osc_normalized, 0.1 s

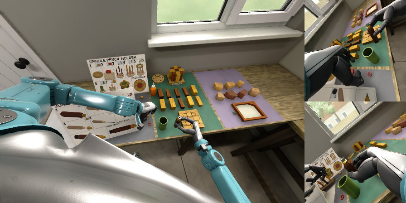R 410 16 120, 10 98 -17, 100 -10 0, 17, tips 15 29 124, 24 61 125, 6 61 125. L 363 173 135, 0 0 -100, -94 34 0, 20, tips 17 -22 107, 17 -71 108, 6 -43 74. Base. Head 25 53. Camera 103 31 668, 54 25 -80, 42 -91 0

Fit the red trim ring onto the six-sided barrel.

[0.000, 0.000, 0.000, 0.000, 0.000, 0.000, 0.94, 0.000, 0.000, 0.000, 0.000, 0.000, 0.000, 0.000, 0.000, 0.000, 0.020, 0.011, -0.112, 0.002, -0.005, 0.148, 0.58, 0.000, 0.000, 0.000, 0.000, 0.000, 0.000, 0.000, 0.000, 0.000, 0.000, 0.000, 0.000, 0.000, 0.000]
